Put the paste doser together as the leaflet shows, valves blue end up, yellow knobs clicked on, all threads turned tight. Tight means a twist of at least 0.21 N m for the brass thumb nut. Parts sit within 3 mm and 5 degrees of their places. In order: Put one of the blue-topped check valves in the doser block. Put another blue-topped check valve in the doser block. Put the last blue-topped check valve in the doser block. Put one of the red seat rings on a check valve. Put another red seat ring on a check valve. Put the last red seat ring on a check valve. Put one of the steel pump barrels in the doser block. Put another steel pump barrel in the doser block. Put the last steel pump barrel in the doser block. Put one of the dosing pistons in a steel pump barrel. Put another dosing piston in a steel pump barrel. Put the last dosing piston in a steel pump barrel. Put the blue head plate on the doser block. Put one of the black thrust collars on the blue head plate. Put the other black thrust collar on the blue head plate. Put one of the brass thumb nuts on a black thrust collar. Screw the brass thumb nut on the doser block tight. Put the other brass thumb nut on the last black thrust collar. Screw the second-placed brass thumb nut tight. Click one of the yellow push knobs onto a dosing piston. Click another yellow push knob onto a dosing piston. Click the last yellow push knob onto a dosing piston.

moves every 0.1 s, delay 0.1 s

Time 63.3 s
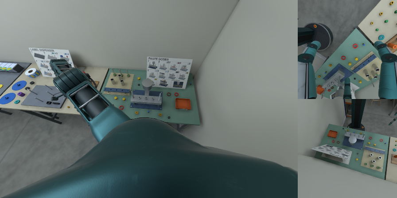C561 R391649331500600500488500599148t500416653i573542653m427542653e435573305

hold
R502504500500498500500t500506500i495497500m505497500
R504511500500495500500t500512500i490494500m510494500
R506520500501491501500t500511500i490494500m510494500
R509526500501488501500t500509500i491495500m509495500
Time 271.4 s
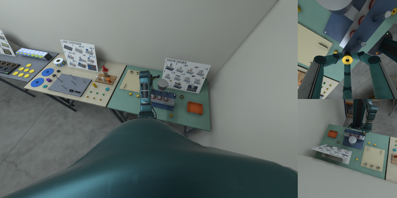C561 R497678374500600499481499402027t500478653i520511653m482511653e496636293

R500500499500506500500t500516493i482490490m518490489
R500500500500523500500t500525487i473484481m528484480
R500500500499543500500t500522489i476486484m524486484
R500499499500552500500t500523488i474485483m526484482
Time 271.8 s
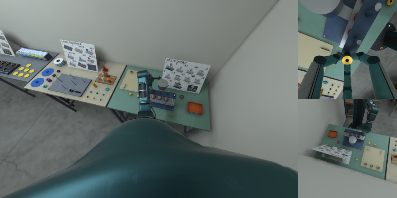C561 R497678374499600499456499410023t500480652i517510652m484509652e495636293

R500499499500553499500t500525486i472483480m529483479
R500499499499553499500t500527485i471483479m530482477
R500499499499553499500i471483479
R500499499500552500500i471483479
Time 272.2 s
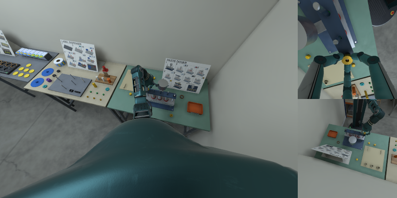C561 R497678374499600500405499470022t500480652i517510651m484509652e490629302

R500499499500552500500i471482479
R500499499499553500500
R500499499499549500500
R500499499499530500500
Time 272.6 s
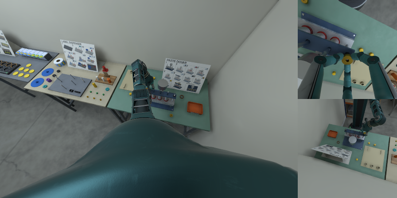C561 R497678374499600501408499538022t500480652i517510651m484509652e489615315

R500498498500511500500
Rt500524488i473484482m528483481
Rt500520490i478486486m523486485
Rt500516492i482489489m519488488
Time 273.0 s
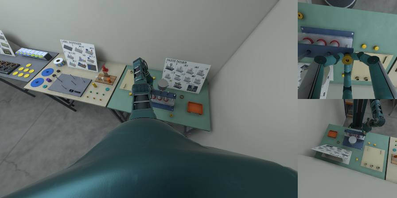C561 R497678374500600501422499562022t500480652i517510651m484509652e490609319

R499499499499498500500t500506498i493496497m507496497
R500499499500497500500t500499500i501500500m501500500
R500499499500497501500t500499500m499500500
R500499499500493501500t500499499i501501499m499500499
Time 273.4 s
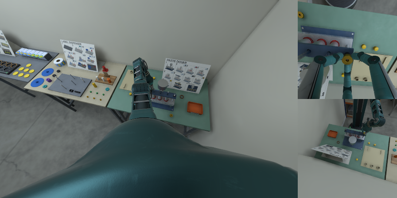C561 R497678374500600500420500560026t500478653i519511652m482511653e490608319

R499500500500475500500t500498500i502501500m499500499
R499501500500456500500t500497500i502501500m499501499
R499500499500448500500t500498500
R500500499501447500500
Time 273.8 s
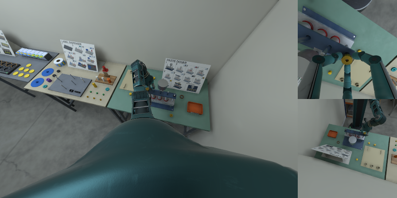C561 R497678374499600499402499518031t500476652i520512652m480512652e489617313

R500500499501447500500m498501500
R501500500501447500500i501500500
R501500500500447500500
R501501499500447500500
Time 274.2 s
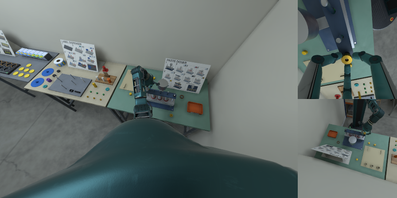C561 R497678374499600499419499441033t500475652i521512652m478513652e490631301

R500500499501446500500t500499500
R500500500501450500500i501501500
R501500500501470500500
R501500500500490500500
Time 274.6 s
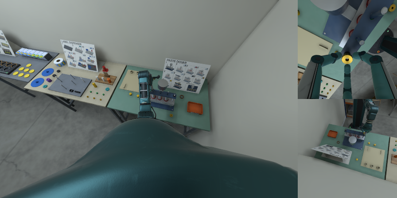C561 R497678374500600499475499403034t500474652i521512652m478513652e495636293

hold
hold
hold
hold
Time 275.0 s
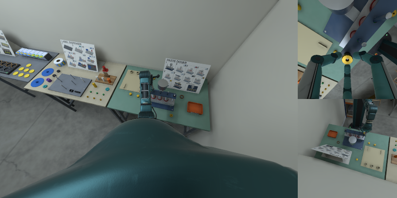C561 R497678374500600499484499401035t500474652i522513652m478513652e496637293

R500500500500501500500t500504500i497498500m504498500
R500500500500502500500
R500500500500503500500t500504500
R500500500500503500500t500499500i497498500m504498500
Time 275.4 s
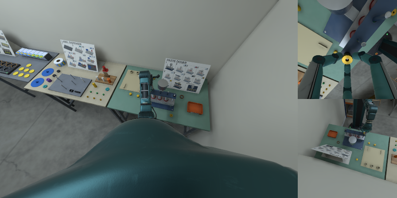C561 R497678374500600499482499402029t500477652i520512652m481511652e496636293

R500501500500503500500t500499500
R500501499500506500500t500501500i500500501m501500500
R500500499500524500500t500511496i488493494m512493494
R500500500500543500500t500521490i476486485m523487485
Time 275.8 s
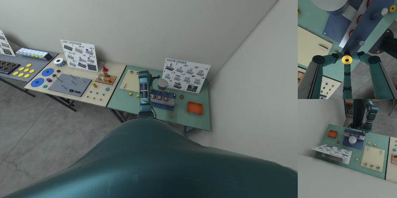C561 R497678374500600499472499404027t500476653i519511653m482510652e495636293

R500501500500551500500t500525486i473484481m528484480
R500500500500552500500t500527485i472484480m529483479
R501499500499553500500m528484480
R501499500499553500500
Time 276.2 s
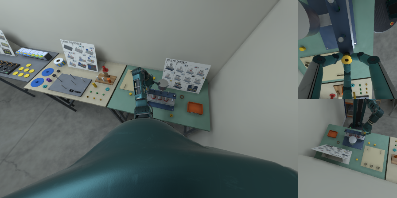C561 R497678374499600500413499451023t500478652i517510651m485509651e491632299

R501499499499553499500
R501499499499553499500
R501499498500553500500
R501499498500549501500
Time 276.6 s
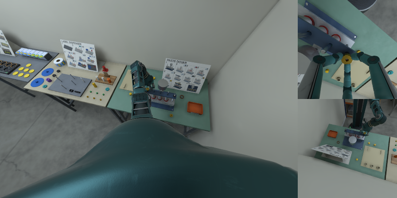C561 R497678374500600500402500519023t500478652i517510651m485509651e489619311

R501499498499530501500
hold
hold
R500499497500500501500
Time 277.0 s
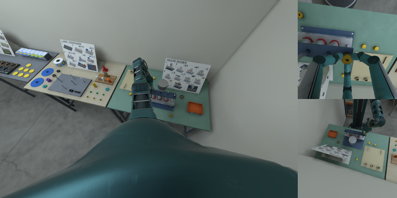C561 R497678374500600500421500562023t500478652i517510651m485509651e490608319

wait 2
R500499497500499501500t500521490i478487487m521487487
R500499497500497501500t500507497i492495496m508495496
Rt500499500i501500500m499500500
R500499498500493501500t500499500
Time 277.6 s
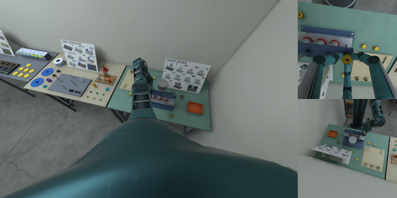C561 R497678374500600501420500561024t500478652i517510651m484509651e490609319

R500500498500475501500t500498500i501501500m500500499
R500501499500456501500t500498500m501500499
R499500499500448500500t500499500
R499500500500445500500i500500499
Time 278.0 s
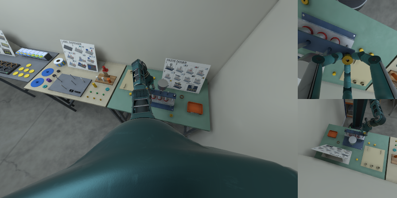C561 R497678374499600500404499529029t500476652i519511652m481511652e489617313

R499500500500445500500m502499499
R499500500501445501500m502499499
R500500499501446501500m503499499
R501500500501446500500m501499500
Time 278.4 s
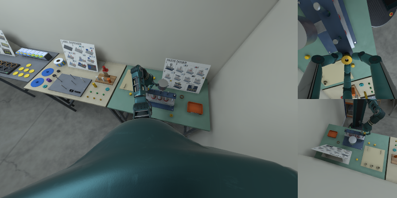C561 R497678374500600499409499460029t500475652i519511651m481511651e491630301

R500500500501446500500t500501500
R500500501501449501500m501499499
R500500501502468501500
R500499501502489501500
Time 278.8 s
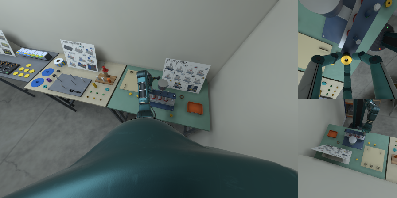C561 R497678374501600498475498403029t500475652i519511651m482511651e495636294

Rt500501499m502499499
hold
Rt500499500i501500501m498501501
R500500500500501500500i499499502
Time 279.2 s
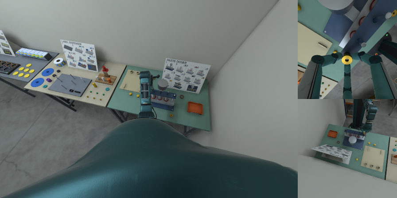C561 R497678374500600500484500401029t500476652i520511651m482511651e496637292

R500500500500502500500t500498501m497501501
R499500500500502500500i497498501
R499500500500503500500i495497500
R500500500500503500500t500504498i494496497m504497498
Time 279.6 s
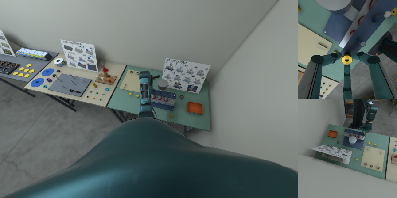C561 R497678374500600500481500402031t500474652i519511653m479512652e496637293

R500500500500506500500t500515494i482490489m517490491
R499500501500524500500t500523489i472484480m527484483
R499500501500543500500t500524488i470483478m528484481
R499499501500551500500t500521489i474485481m525486484
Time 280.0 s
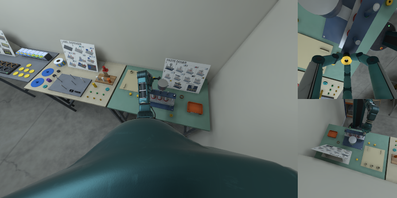C561 R497679373500600499456499410023t500478651i515509651m483510650e494636293

R499499502500553500500t500523488i472484480m527484482
R500499502500553500500
R500499502500553499500
R500499502499553499500
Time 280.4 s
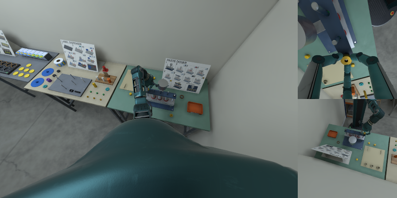C561 R497679374499600500409499459023t500478651i515509651m483510650e490630302

R501499501499554500500
R501499501500554500500
R502499501499550500500
R502499500499531500500
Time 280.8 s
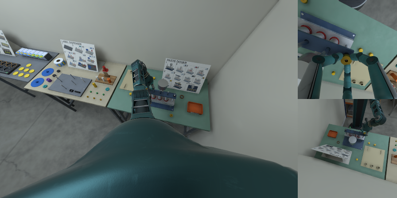C561 R497679374499600501411499546023t500478651i515508651m483510650e489616315

R502498499499511500500
hold
hold
R502499499500499500500t500512494i485491491m515491492
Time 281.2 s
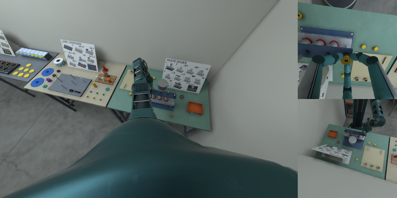C561 R497679374500600500421500562023t500478651i515509651m483510650e490608320

R502499499500498500500t500499500i499500500m501500500
R502499499500497500500i501500500m499500500
R502499499500494500500t500499500i501500500m499501500
R501500499500476501500t500499500i500500499
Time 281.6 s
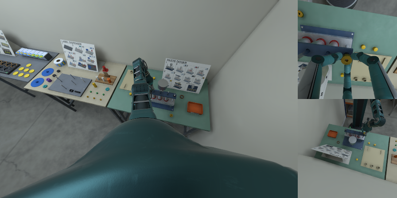C561 R497678374500600500420500559027t500476651i517510652m481511651e490609320

R501500499500456501500
R500500499500448500500
R500500499500447499500t500501500
R501500499500447499500
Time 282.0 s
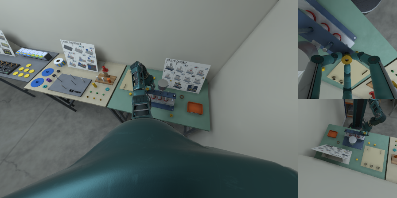C561 R497678374499600500400499498029t500475651i518511652m481511651e489621310

R501501500501447500500i498499499
R501501500501447500500
R501500499500447500500
R500500500500447500500
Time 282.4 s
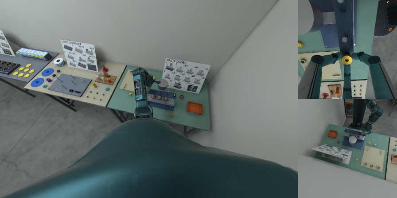C561 R497678374500600499426499433028t500476651i518510652m481511651e491633298

R500500500501451500500i498499499
R500500501501469500500
Rt500501500i497498499
hold
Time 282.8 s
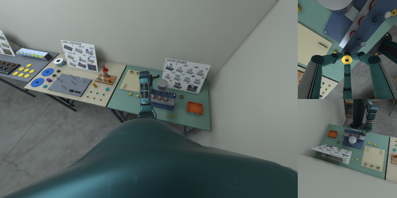C561 R497678374501600500484500401028t500476652i518511651m481511651e496637293

R500500500500500501500
Rt500501499
Ri496498498
Rt500498500i500500501m499500501
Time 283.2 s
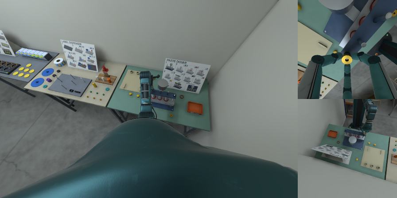C561 R497678374500600500484500401028t500476651i518510652m481511651e496637292

R500500501500501500500t500498501i501501501m501499502
R499500501500502500500t500498501
R499501500499503500500t500498501m503498501
R500501500499503500500m505497500
R500501500500503500500m505497499
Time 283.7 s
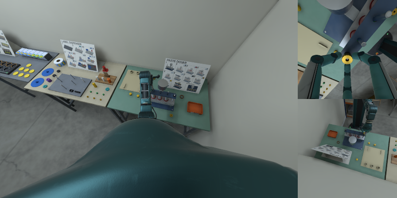C561 R497678374500600500482500402030t500474652i520511653m481511653e496637293

R500500500500506499500t500505498i493496497m507496496
R501500499500524499500t500516493i480489489m519489488
R501501500500543500500t500524488i471483480m529483478
R500500501500551500500t500524488i470483479m531482476
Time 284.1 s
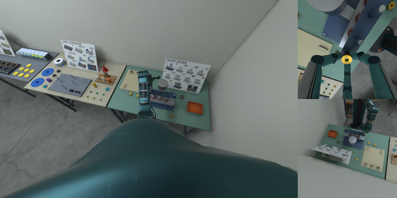C561 R497678374500600499464499407024t500477651i517510652m484509652e495636294

R501499501500552500500t500522489
R501499500500553499500
R501499500499553499500
R501499500499553500500
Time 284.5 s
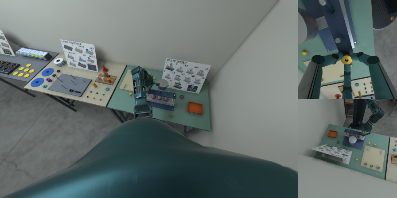C561 R497679374499600500408499460022t500478651i516509651m485509652e490630302

R501499499500553500500
R501499499500553500500
R501499499499549500500
R501499498499530500500
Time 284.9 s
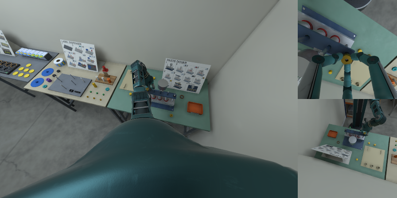C561 R497679374499600501408499538022t500478651i516509651m485509652e489615314

R501499497499511500500
hold
hold
R501499497500498501500t500517492i477488486m524486484
